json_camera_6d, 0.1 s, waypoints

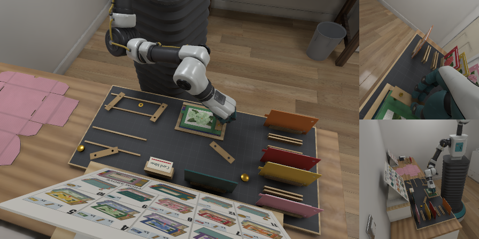R 142 -9 770, 6 53 85, 96 22 -20, 7, tips 15 36 124, 23 57 125, 6 59 125, -10 42 57, -22 41 52. Base. Camera 725, -3 -53 -85
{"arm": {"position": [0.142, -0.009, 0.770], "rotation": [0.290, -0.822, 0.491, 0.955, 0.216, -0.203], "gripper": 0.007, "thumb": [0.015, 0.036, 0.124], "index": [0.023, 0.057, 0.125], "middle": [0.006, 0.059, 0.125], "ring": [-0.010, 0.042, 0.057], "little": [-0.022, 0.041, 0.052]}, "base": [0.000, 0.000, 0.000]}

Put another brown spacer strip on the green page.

{"arm": {"position": [0.142, -0.007, 0.773], "rotation": [0.302, -0.818, 0.489, 0.951, 0.226, -0.210], "gripper": 0.000, "thumb": [0.016, 0.039, 0.123], "index": [0.023, 0.056, 0.125], "middle": [0.006, 0.056, 0.124], "ring": [-0.010, 0.042, 0.057], "little": [-0.021, 0.041, 0.052]}, "base": [0.000, 0.000, 0.001]}
